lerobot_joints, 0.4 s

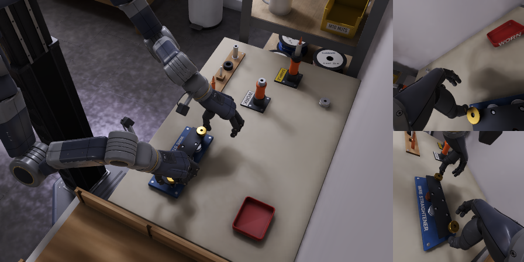R joints 23 22 -38 99 33 -83 -28, 471 -64 911, 0 0 -100, 62 78 0, 60, tips 15 9 124, 24 84 125, 7 84 125, -9 40 66, -22 39 59. L joints 31 25 -62 103 -8 -92 52, 490 139 911, 0 0 -100, -93 -36 0, 58, tips 15 -12 124, 24 -84 125, 6 -85 125, -10 -40 66, -22 -39 59. Torso joints 637. Base. Camera 835 -479 1833, -35 50 -80, 83 55 -2
{"right_j1.pos": 22.6, "right_j2.pos": 21.8, "right_j3.pos": -38.3, "right_j4.pos": 98.8, "right_j5.pos": 33.2, "right_j6.pos": -82.7, "right_j7.pos": -28.2, "right_grip.pos": 62, "right_thumb_x.pos": 14.9, "right_thumb_y.pos": 9.5, "right_thumb_z.pos": 124.1, "right_index_x.pos": 24.1, "right_index_y.pos": 84.3, "right_index_z.pos": 125.2, "right_middle_x.pos": 6.7, "right_middle_y.pos": 84.4, "right_middle_z.pos": 125.1, "right_ring_x.pos": -9.5, "right_ring_y.pos": 40.3, "right_ring_z.pos": 66.2, "right_little_x.pos": -21.5, "right_little_y.pos": 39.3, "right_little_z.pos": 59.0, "left_j1.pos": 30.7, "left_j2.pos": 25.0, "left_j3.pos": -61.8, "left_j4.pos": 103.3, "left_j5.pos": -7.7, "left_j6.pos": -92.5, "left_j7.pos": 52.4, "left_grip.pos": 60, "left_thumb_x.pos": 14.9, "left_thumb_y.pos": -11.5, "left_thumb_z.pos": 124.1, "left_index_x.pos": 24.2, "left_index_y.pos": -84.0, "left_index_z.pos": 125.0, "left_middle_x.pos": 6.4, "left_middle_y.pos": -84.5, "left_middle_z.pos": 124.9, "left_ring_x.pos": -9.9, "left_ring_y.pos": -40.3, "left_ring_z.pos": 66.2, "left_little_x.pos": -21.6, "left_little_y.pos": -39.3, "left_little_z.pos": 59.3, "t1.pos": 636.6, "forward.pos": 0.0, "left.pos": 0.0, "turn_left.pos": 0.0}

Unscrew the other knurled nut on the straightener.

{"right_j1.pos": 22.5, "right_j2.pos": 21.9, "right_j3.pos": -38.3, "right_j4.pos": 98.6, "right_j5.pos": 33.2, "right_j6.pos": -82.6, "right_j7.pos": -28.2, "right_grip.pos": 63, "right_thumb_x.pos": 14.5, "right_thumb_y.pos": 9.6, "right_thumb_z.pos": 124.7, "right_index_x.pos": 24.0, "right_index_y.pos": 84.5, "right_index_z.pos": 125.2, "right_middle_x.pos": 6.7, "right_middle_y.pos": 84.5, "right_middle_z.pos": 125.1, "right_ring_x.pos": -9.5, "right_ring_y.pos": 40.3, "right_ring_z.pos": 66.3, "right_little_x.pos": -21.2, "right_little_y.pos": 39.3, "right_little_z.pos": 58.4, "left_j1.pos": 29.3, "left_j2.pos": 22.0, "left_j3.pos": -63.6, "left_j4.pos": 106.2, "left_j5.pos": -11.1, "left_j6.pos": -95.0, "left_j7.pos": 54.2, "left_grip.pos": 64, "left_thumb_x.pos": 15.8, "left_thumb_y.pos": -7.4, "left_thumb_z.pos": 123.9, "left_index_x.pos": 24.2, "left_index_y.pos": -84.2, "left_index_z.pos": 125.0, "left_middle_x.pos": 6.4, "left_middle_y.pos": -84.6, "left_middle_z.pos": 124.9, "left_ring_x.pos": -10.0, "left_ring_y.pos": -40.2, "left_ring_z.pos": 65.3, "left_little_x.pos": -21.4, "left_little_y.pos": -39.3, "left_little_z.pos": 59.4, "t1.pos": 636.6, "forward.pos": 0.1, "left.pos": -0.1, "turn_left.pos": 0.0}
